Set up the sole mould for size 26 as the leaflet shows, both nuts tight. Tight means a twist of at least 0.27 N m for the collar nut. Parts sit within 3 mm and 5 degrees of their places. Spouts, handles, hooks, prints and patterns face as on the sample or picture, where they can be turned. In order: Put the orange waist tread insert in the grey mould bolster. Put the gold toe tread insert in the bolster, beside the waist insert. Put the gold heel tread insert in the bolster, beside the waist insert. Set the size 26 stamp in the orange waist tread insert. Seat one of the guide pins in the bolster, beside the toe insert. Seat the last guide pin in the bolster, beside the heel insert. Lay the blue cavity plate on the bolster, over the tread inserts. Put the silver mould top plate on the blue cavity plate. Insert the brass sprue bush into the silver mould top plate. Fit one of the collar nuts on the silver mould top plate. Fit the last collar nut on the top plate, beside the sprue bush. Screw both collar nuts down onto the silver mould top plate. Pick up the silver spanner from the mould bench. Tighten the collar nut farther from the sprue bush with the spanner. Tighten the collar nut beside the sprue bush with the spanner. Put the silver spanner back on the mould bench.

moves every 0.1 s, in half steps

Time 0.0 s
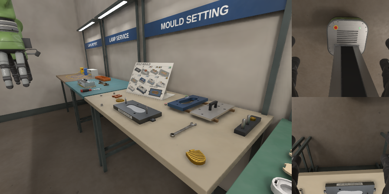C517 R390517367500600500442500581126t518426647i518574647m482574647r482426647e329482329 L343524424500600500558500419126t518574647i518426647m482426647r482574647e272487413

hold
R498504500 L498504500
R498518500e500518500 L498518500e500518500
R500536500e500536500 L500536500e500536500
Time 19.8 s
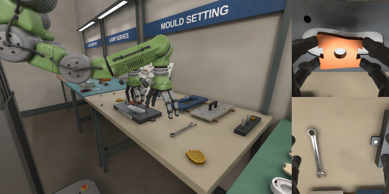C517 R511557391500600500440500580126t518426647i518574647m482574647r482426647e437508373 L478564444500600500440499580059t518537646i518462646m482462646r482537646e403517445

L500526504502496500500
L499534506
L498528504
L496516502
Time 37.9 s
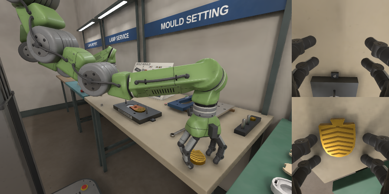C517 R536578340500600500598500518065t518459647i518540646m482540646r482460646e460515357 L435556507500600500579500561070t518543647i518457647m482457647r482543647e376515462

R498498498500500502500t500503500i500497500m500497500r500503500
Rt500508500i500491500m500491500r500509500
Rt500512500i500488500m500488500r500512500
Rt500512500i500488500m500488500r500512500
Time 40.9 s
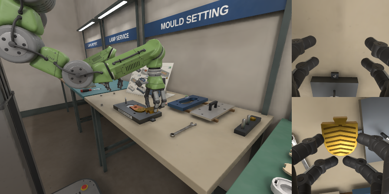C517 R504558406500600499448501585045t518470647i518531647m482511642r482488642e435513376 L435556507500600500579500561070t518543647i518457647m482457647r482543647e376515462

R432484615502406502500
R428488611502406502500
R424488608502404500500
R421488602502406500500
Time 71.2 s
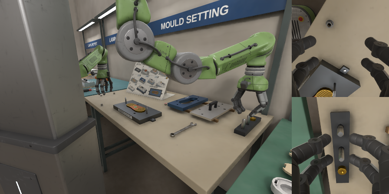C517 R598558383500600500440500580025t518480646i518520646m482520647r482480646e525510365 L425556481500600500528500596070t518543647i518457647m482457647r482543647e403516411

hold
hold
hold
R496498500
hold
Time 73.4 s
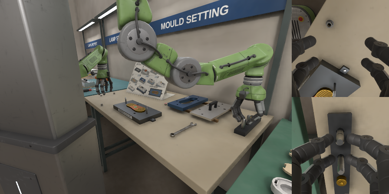C517 R599568383500600500439500579017t518484646i518517646m482515647r482485646e524514365 L425556481500600500528500596070t518543647i518457647m482457647r482543647e403516411

Rt500504500m500495500r500505500
Rt500504500i500496500m500495500r500505500
Rt500504500i500496500m500495500r500505500
Rt500499500i500501500m500495500r500505500
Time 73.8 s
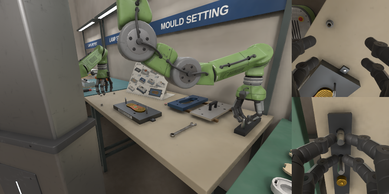C517 R599568383500600500439500579009t518488647i518514647m482509647r482490647e524514365 L425556481500600500528500596070t518543647i518457647m482457647r482543647e403516411

Rt500499500m500495500r500505500
Rt500506498i500492497m500493497r500507497
Rt500517493i500477490m500480488r500520488
Rt500524487i500466481m500468478r500531478
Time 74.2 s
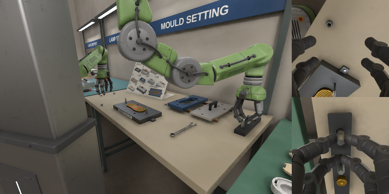C517 R599568383500600500439500579007t518489646i518512646m482505646r482494646e524514365 L425556481500600500528500596070t518543647i518457647m482457647r482543647e403516411

Rt500525485i500464478m500467476r500533476
Rt500526485
Rt500525486m500467477
Rr500532478
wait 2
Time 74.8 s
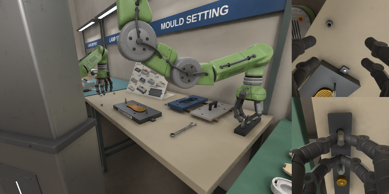C517 R599568383500600500439500579005t518490646i518512646m482504645r482495645e524514365 L425556481500600500528500596070t518543647i518457647m482457647r482543647e403516411

R498480498
R496462500
R488442503500498500500
R475436510500492500500
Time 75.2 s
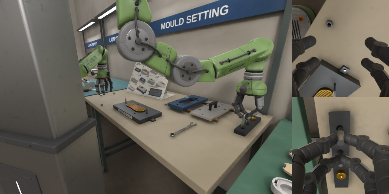C517 R598561383500600500439501579005t518490646i518512646m482504645r482495645e524512365 L425556481500600500528500596070t518543647i518457647m482457647r482543647e403516411

R451444535500474500500
R430462565500456502500
R426482593500448502500
R434492609500446500500
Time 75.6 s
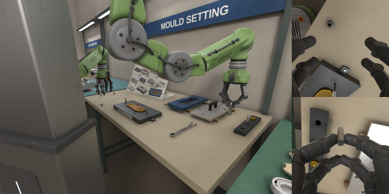C517 R587553395501600500421501561005t518490646i518512646m482504645r482495645e517509368 L425556481500600500528500596070t518543647i518457647m482457647r482543647e403516411

R432498613500448500500
R422498610500452502500
R411498601500458502500
R404498591502462502500
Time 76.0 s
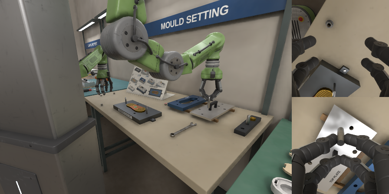C517 R572553419501600499405501530005t518490646i518512646m482504645r482495645e512509373 L425556482500600500528500596070t518543647i518457647m482457647r482543647e403516411

R397498584502464502500
R393498578502466502500
R386498573502468500500
R384498567500468500500
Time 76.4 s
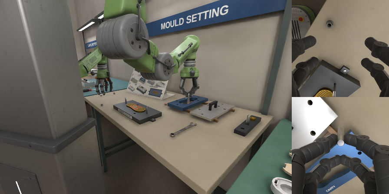C517 R550552435501600500400501506005t518490646i518512646m482504645r482495645e504510376 L425556481500600500528500596070t518543647i518457647m482457647r482543647e403516411

R381498559500470502500
R378498554500470502500
R376498548502472502500
R373498540502472502500
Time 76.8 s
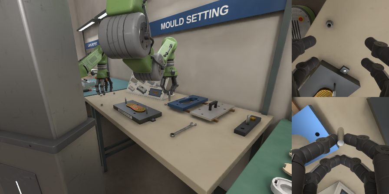C517 R525552448501600499401501484005t518490646i518512646m482504645r482495645e498510378 L425556482500600500528500596070t518543647i518457647m482457647r482543647e403516411

R372498524502472502500
R370500504500470502500
R377500469500472502500
R386498440500472502500
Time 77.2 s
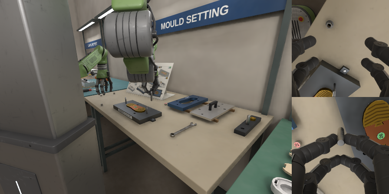C517 R498552449501600500407501464005t518490646i518512646m482504645r482495645e491512375 L424557482500600500528500596070t518543647i518457647m482457647r482543647e403516411

R406500414500474502500
R421502407500476502500
R431510424498476502500
R437518454498476502500
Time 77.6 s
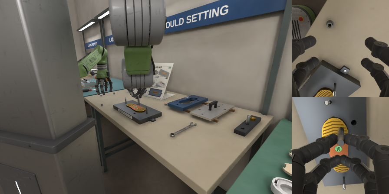C517 R481553433501600501415502447005t518490646i518512646m482504645r482495645e489513359 L424556481500600500528500596070t518543647i518457647m482457647r482543647e403516411

R454528482498484502500
R472530499498490502500
R488520503
hold
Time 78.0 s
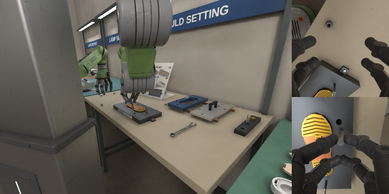C517 R474558431501600500420500440005t518490646i518512646m482504645r482495645e489516359 L424557482500600500528500596070t518543647i518457647m482457647r482543647e403516411

hold
hold
hold
hold
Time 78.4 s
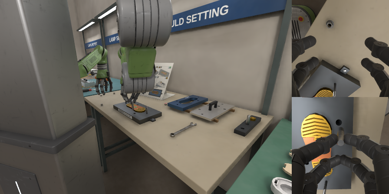C517 R474558431500600500420500440005t518490646i518512646m482504645r482495645e489516358 L424556481500600500528500596070t518543647i518457647m482457647r482543647e403516411

hold
R502500498
hold
hold
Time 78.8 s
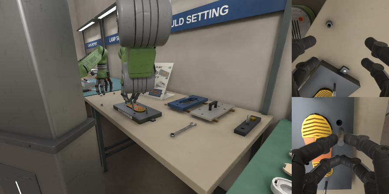C517 R474559431500600500420500440005t518490646i518512646m482504645r482495645e489516358 L424556482500600500528500596070t518543647i518457647m482457647r482543647e403516411

hold
R507502491502500500500
R513508489
R511514489
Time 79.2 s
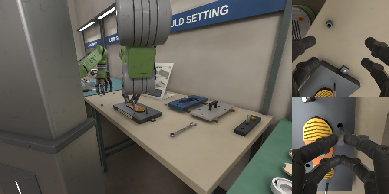C517 R476560430500600501420501440005t518490646i518512646m482504645r482495645e489517356 L424556482500600500528500596070t518543647i518457647m482457647r482543647e403516411

R503516494
R500512498
R500504498
hold
hold
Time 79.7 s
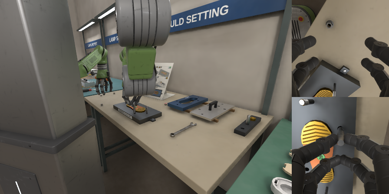C517 R476562429500600501420501440005t518490646i518512646m482504645r482495645e490518355 L424556482500600500528500596070t518543647i518457647m482457647r482543647e403516411

R500506498
R500510500
R500508500
hold
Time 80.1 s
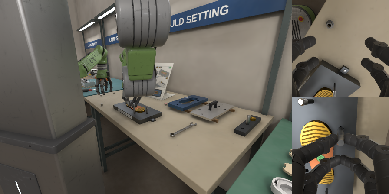C517 R476563430500600501420501440005t518490646i518512646m482504645r482495645e490519355 L424556482500600500528500596070t518543647i518457647m482457647r482543647e403516411

hold
hold
R500504498
R500508498
hold
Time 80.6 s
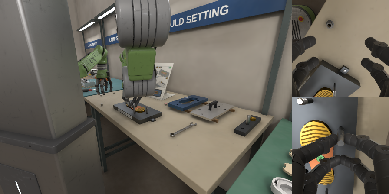C517 R476564430500600501420501440005t518490646i518512645m482504645r482495645e490519356 L424556481500600500528500596070t518543647i518457647m482457647r482543647e403516411

hold
hold
R502508496t500513494i500480491m500482490r500518490
Rt500499500i500499500m500499500r500501500
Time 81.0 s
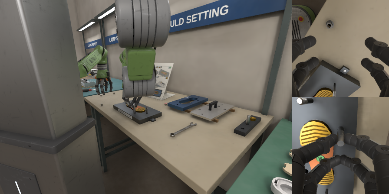C517 R476564430500600501420501440006t518490646i518512646m482505645r482495645e490519356 L424556482500600500528500596070t518543647i518457647m482457647r482543647e403516411

Ri500501500m500501500r500499500
Rt500499500i500501500m500501500r500499500
Rt500499499i500502499m500501499r500499499
Rt500498500i500502500m500502500r500498500
